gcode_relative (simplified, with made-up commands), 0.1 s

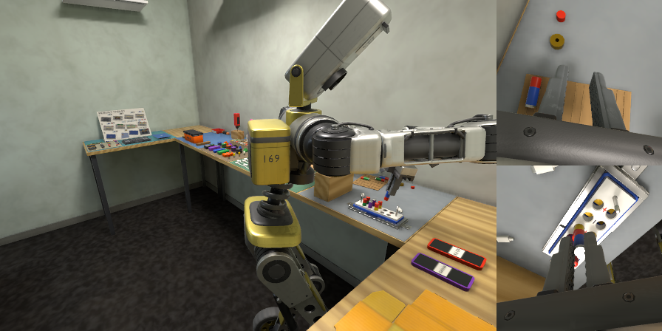R 383 47 106, -9 15 -98, -18 -97 -13, 12. L 528 330 77, 45 -55 -71, -78 -63 0, 24. Base. Camera -160 -718 498, 4 94 -33, 100 -6 -4

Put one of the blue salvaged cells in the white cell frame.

T1 G91 G1 X-7.8 Y-4.7 Z-6.6 A-2.7 B-1.6 C-0.5 S0.3
T2 G91 G1 X8.5 Y15.6 Z-6.7 A-0.2 B0.0 C0.4 S24.4
